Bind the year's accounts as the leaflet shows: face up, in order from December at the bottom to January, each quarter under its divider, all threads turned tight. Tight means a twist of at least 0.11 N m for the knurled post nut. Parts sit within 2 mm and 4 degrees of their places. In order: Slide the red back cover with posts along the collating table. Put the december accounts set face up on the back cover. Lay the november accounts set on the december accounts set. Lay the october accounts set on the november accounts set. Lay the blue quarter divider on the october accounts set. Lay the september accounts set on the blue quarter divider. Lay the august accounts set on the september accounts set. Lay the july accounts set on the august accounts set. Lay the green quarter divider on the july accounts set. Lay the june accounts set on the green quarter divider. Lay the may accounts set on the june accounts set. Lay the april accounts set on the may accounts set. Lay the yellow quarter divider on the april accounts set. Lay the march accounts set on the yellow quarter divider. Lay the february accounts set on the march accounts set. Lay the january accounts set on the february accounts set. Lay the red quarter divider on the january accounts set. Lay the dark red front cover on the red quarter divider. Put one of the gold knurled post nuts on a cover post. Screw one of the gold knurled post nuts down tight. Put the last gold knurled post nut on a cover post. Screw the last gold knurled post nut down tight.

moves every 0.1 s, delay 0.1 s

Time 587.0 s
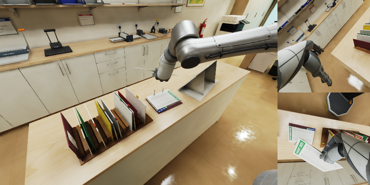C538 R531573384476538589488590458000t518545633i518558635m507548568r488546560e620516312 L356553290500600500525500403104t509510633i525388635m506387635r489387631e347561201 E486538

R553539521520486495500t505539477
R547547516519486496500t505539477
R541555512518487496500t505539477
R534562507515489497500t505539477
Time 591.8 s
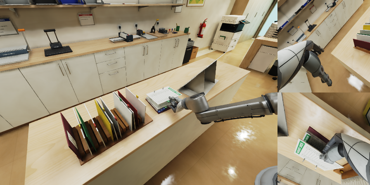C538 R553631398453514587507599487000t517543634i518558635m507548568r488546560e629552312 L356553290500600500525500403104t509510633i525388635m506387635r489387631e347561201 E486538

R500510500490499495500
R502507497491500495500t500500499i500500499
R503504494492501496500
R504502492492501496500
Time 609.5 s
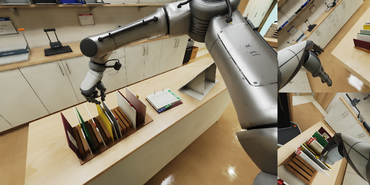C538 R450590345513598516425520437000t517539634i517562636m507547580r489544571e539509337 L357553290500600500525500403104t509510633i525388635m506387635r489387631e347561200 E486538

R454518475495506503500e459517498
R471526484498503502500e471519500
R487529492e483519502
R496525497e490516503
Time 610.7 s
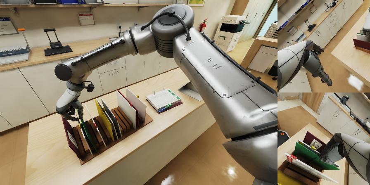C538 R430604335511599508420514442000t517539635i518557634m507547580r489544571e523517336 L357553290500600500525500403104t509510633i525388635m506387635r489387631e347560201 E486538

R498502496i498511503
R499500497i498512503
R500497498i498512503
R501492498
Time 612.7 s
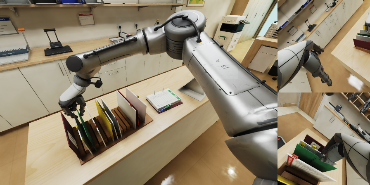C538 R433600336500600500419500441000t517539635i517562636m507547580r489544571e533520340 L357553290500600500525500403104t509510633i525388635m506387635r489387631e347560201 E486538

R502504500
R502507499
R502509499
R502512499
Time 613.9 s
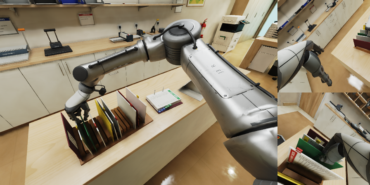C538 R435609337500600500419500441000t517539635i517562636m507547580r489544571e533525342 L357554290500600500525500403104t509510633i525388635m506387635r489387631e347561201 E486538

hold
Rt500502500i500497500
Rt501505500i501494500
Rt501505500i501493499
Ri501495499
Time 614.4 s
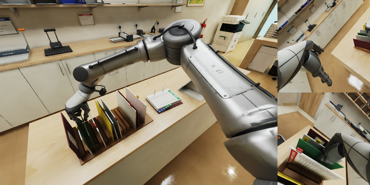C538 R435609337500600500419500441000t517542635i518558636m507547580r489544571e533525342 L357553290500600500525500403104t509510633i525388635m506387635r489387631e347561200 E486538

Rt502516494i503482493m500500499r500500499
Rt504532484i506468483m500500496r500500497
R501498499t506542474i510458472r500500497
R501492499t505541475i509459473m500500497r500500497
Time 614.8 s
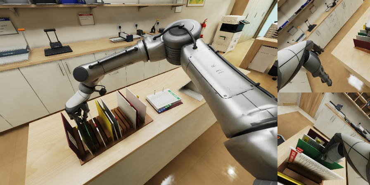C538 R435609337500600500419500441000t518545634i518556636m507547577r489544568e533525342 L357553290500600500525500403104t509510633i525388635m506387635r489387631e347561200 E486538

R501484500t505541476i509459473m500500497r500500497
R502470500t505540476m500500497r500500497e502486496
R502456499t505540476i509458473m500500497r500500497e503480494
R501442499t505540476m500500497r500501497e505475492
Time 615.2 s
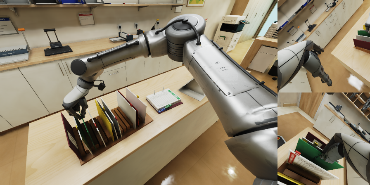C538 R435595337500600500419500441000t518545634i518556636m507547572r489544564e535519340 L357553290500600500525500403104t509510633i525388635m506387635r489387631e347560200 E486538

R501434499t505540476m500500497r500501497e504474491
R501430499t505539477i509457472m500500497e502472489
R503430500t505539477m500501497r500501498e501473488
R510432503503498499500t505539477e505473487
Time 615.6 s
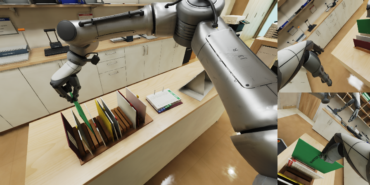C538 R435567338500600501419500441000t518546634i518557636m507548568r489545561e538507336 L357553290500600500525500403104t509510633i525388635m506387635r489387631e347561201 E486538

R520437507506495498500t505539477r500501499e510481492
R537459515510492497500t505539477r500501499e522493499
R553482523513489497500t505539477e534497502
R561501526516487496500t505539477e540498501
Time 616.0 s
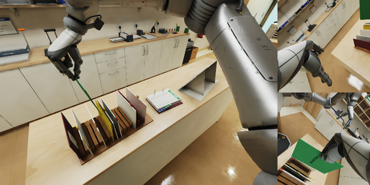C538 R452552346502599517428513432000t518546634i518557636m507548568r489546560e549501334 L357553290500600500525500403104t509510633i525388635m506387635r489387631e348560201 E486538

R561509526518485495500t505539477e541499500
R560514525519484494500t505539477e541500498
R560514524520484494500t505539477e543501496
R561514524520485495500t505539477e546503494
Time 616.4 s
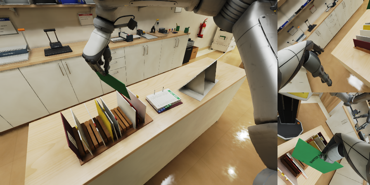C538 R473557356502591540443534425000t518546634i518556636m507548568r489546560e567500333 L357553290500600500525500403104t509510633i525388635m506387635r489387631e347561200 E486538

R562515525520485495500t505539477e547505492
R562515526520484495500t505539477e548508490
R562515525520484494500t505539477e548511488
R561515525520485494500t505539477e550514486
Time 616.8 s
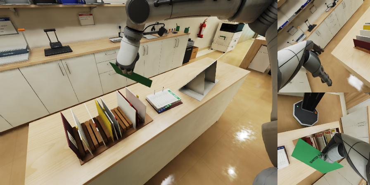C538 R500563369494574567465561429000t518546634i518557636m507548568r489546560e588503328 L356553290500600500525500403104t509510633i525388635m506387635r489387631e347561201 E486538

R562516525520485495500t505539477e551517482
R562517525520484495500t505539477e552520478
R562519525520484495500t505539477e551523475
R560522525520485495500t505539477e548524473
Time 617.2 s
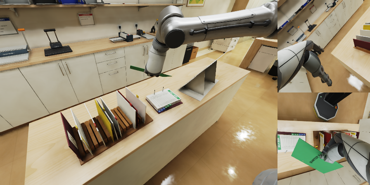C538 R524569381481554582484581444000t518546634i518557636m507548568r489546560e610511319 L356553290500600500525500403104t509510633i525388635m506387635r489387631e347561201 E486538

R559528524520485495500t505539477
R556536521520485495500t505539477
R552544518520484495500t505539477
R545552514519485496500t505539477
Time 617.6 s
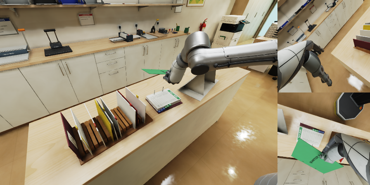C538 R543581390468534588498593463000t518546634i518557636m507548568r489546560e628523307 L356553290500600500525500403104t509510633i525388635m506387635r489387631e347561201 E486538

R539558510518486496500t505539477
R530564504515489497500t505539477
R522567499511491498500t505539477
R513562496506494499500t505539477
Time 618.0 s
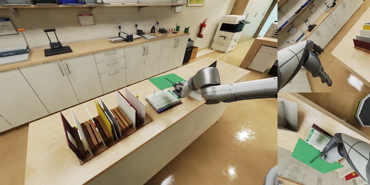C538 R555606393455518588507598483000t518546634i518557636m507548568r489546560e635537302 L356553290500600500525500403104t509510633i525388635m506387635r489387631e347561201 E486538

R508552495503497500500t505539477
R504537495t505539477
R502522495t505539477
R501510497t505539477
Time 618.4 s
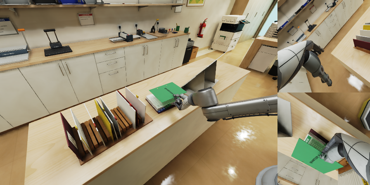C538 R557622392453516587507599486000t518546634i518557636m507548568r489546560e635547303 L356553290500600500525500403104t509510633i525388635m506387635r489387631e347561201 E486538

R501504498t505539477
R500501499t505539477
R500500499t505539477
Rt505539477
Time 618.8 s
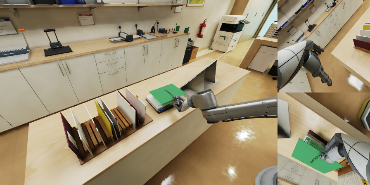C538 R557623392453516587507599486000t518546634i518557636m507548568r489546560e636547304 L356553290500600500525500403104t509510633i525388635m506387635r489387631e347561201 E486538

Rt505539477
Rt505539477
Rt505539477
R500499499t505539477
R499499499t505539477
Rt505539477
Rt505539477
Rt505539477
Rt505539477
R499500502t505539477
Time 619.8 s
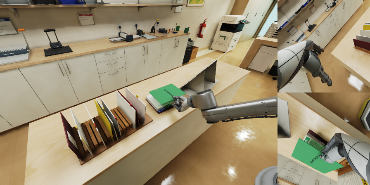C538 R557623392453516587507599486000t518546634i518557636m507548568r489546560e635547304 L356553290500600500525500403104t509510633i525388635m506387635r489387631e347561201 E486538

R496501508499500500500t505539477i510457471
R493502513497500499500t505539477
R492502514497500499500t505539477
R494502511498500500500t505539477
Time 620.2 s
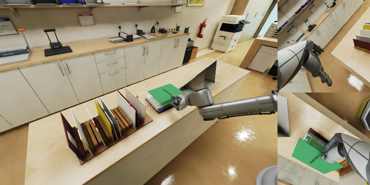C538 R554624396453519586508598483000t518546634i518556636m507548568r489546560e632548308 L356553290500600500525500403104t509510633i525388635m506387635r489387631e347561201 E486538

R497502505t505539477
R500504500499501500500t505539477
R501506499t505539477
R501507499499500499500t505539477
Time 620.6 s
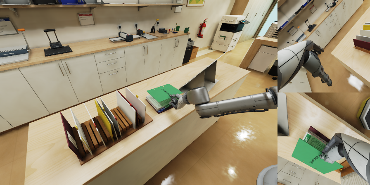C538 R554626398454520586508598482000t518546634i518556636m507548568r489546560e631549310 L356553290500600500525500403104t509510633i525388635m506387635r489387631e347561201 E486538

R501506499498500499500t505539477
R501504499t505539477
R500503499t505539477
R499502499t505539477
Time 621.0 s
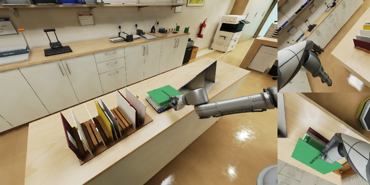C538 R554629398454522586509598480000t518546634i518556636m507548568r489546560e630549311 L356553290500600500525500403104t509510633i525388635m506387635r489387631e347561201 E486538

R500502500t505539477
Rt505538477
R501500499499500499500t505538477
Rt504538477
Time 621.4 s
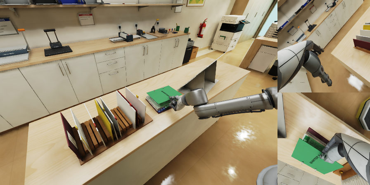C538 R554629398454523586509597479000t518546633i518557636m507548568r489546560e630549312 L356553290500600500525500403104t509510633i525388635m506387635r489387631e347561201 E486538

Rt504538478i510456471
Rt504538478
Rt504538478
Rt504538478
R500500499t502521491i505475489
R500504499499499499500t500499500i500499500
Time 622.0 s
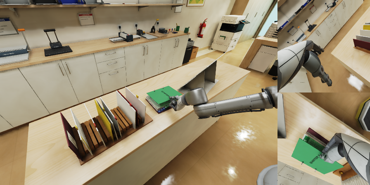C538 R554630398454523586509597479000t518545634i518557636m507548568r489546560e630549312 L356553290500600500525500403104t509510633i525388635m506387635r489387631e347561201 E486538

R500507500499499498500i500501500
R500508500499500498500
R501507498497500497500t500501499i500501499
R503504495495500497500t500501499i499503500e493489507
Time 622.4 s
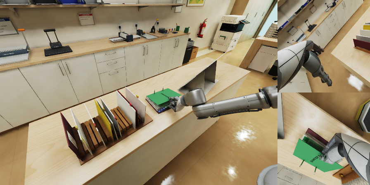C538 R554633398454527585513596476000t517541634i518556636m507548568r489546560e628549314 L356553290500600500525500403104t509510633i525388635m506387635r489387631e347561201 E486538

R504502493494500496500t500500499i499506499
R505502491493500496500t500500499i499508499
R505501490494500497500i500507497
R506500490i499505500
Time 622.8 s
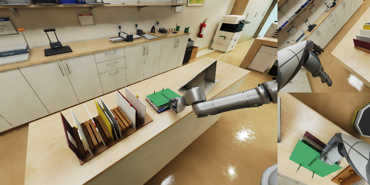C538 R555634395455536582517593468000t517541633i518561634m507548568r489546560e627544315 L356553290500600500525500403104t509510633i525388635m506387635r489387631e347561201 E486538

R507497487
R509492481i499503502
R502481480499501500500i500500501m500500502r500499502
R486467482498502500500t500499501i500498501r500499505
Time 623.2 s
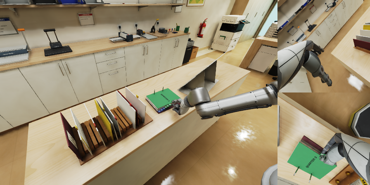C538 R558631388456538582517593467000t517541633i517565635m507548568r489546560e630540310 L356553290500600500525500403104t509510633i525388635m506387635r489387631e346561201 E486538

R469457489495506501500m500499507r500497507
R458453496490512502500t500499501i500497500m500499505r500498507
R452453500486516503500m500497505r500499505
R451454500483519504500m500498504r500500503
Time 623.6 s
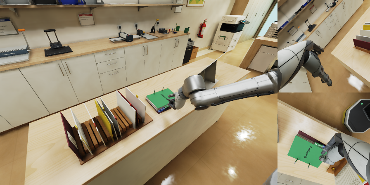C538 R541611386469549582507587451000t517540634i517562636m507546576r489543570e623531316 L356553290500600500525500403104t509510633i525388635m506387635r489387631e347560201 E486538

R451457498481522504500r500500502
R449460495481523504500e449470531
R446465492481522504500m500501502e446473529
R445470490481522504500e445479526
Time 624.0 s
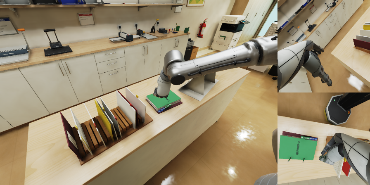C538 R524599384488566574487573433000t517540634i517561636m507545578r489543571e604519328 L356553290500600500525500403104t509510633i525388635m506387635r489387631e347561201 E486538

R443475487480522505500e445485524
R442480484480522505500m499501501e446490521
R443485482481522505500e448495519
R445490481481522504500e450500516
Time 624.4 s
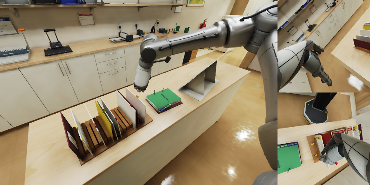C538 R498591376506586552456549424000t517540634i517561636m506547580r489543571e583514336 L356553290500600500525500403104t509510633i525388635m506387635r489387631e347561200 E486538

R445492480481522505500e453503514
R446496479481522505500e456507512
R446498478482521505500e458509510
R446499477483520505500e459510508
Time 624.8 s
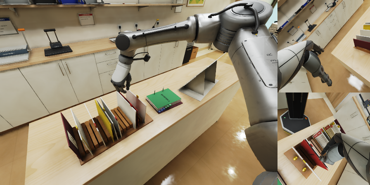C538 R475590366513596524431526432000t517540634i517561636m506547580r489543571e565515341 L357553290500600500525500403104t509510633i525388635m506387635r489387631e347561200 E486538

R446503476486518504500e460511506
R448510477489513503500e460513505
R459519481493508503500e466516505
R475525488e478516504
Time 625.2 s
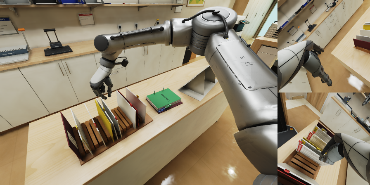C538 R456595357513599508420515442000t517540634i517561636m506547580r489543571e549520343 L357553290500600500525500403104t509510633i525388635m506387635r489387631e348561201 E486538

R490527494
R498525497
R501518499
R501510499
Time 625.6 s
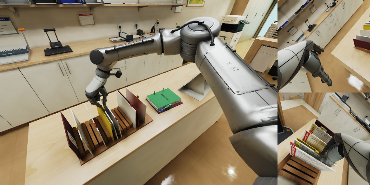C538 R454604356512599508420514442000t517540634i517561636m506547580r489543571e546525344 L357553290500600500525500403104t509510633i525388635m506387635r489387631e347560200 E486538

R500505498
R498502497
R497500496
R495499495
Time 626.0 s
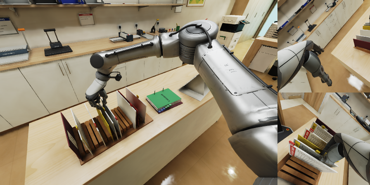C538 R453606355511599508420514442000t517540634i517561636m506547580r489543571e545526344 L357553290500600500525500403104t509510633i525388635m506387635r489387631e347561200 E486538

R495498494
R494498494i500503500
R495497494e492499499
R496496494i499508502e493498499
